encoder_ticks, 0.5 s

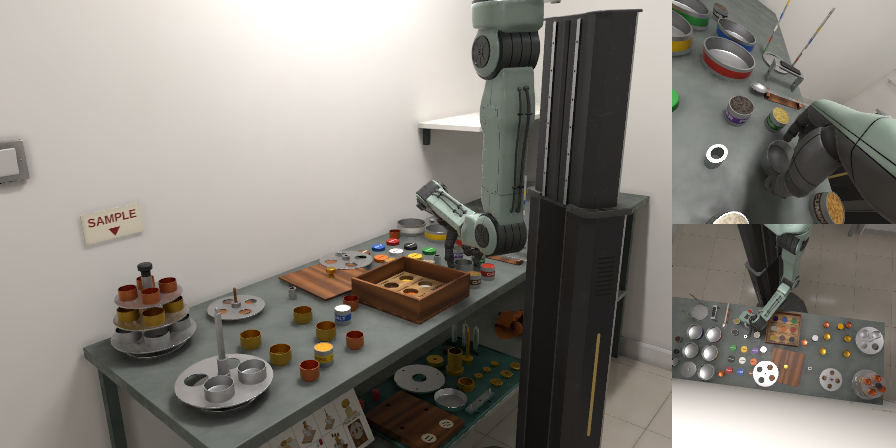R joints 83 -7 106 -38 -99 86, 2 -358 35, 0 0 -100, -100 -9 0, 44, tips 20 13 149, 19 99 150, 8 52 90, -14 48 80. Torso joints 760. Camera 683 1171 657, -17 -94 -28, -98 19 -4
2987,1967,3259,1621,924,3029,44,20,13,149,19,99,150,8,52,90,-14,48,80,760

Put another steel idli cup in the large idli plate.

2987,1967,3252,1621,932,3034,31,20,20,149,19,89,150,8,52,90,-14,48,80,760
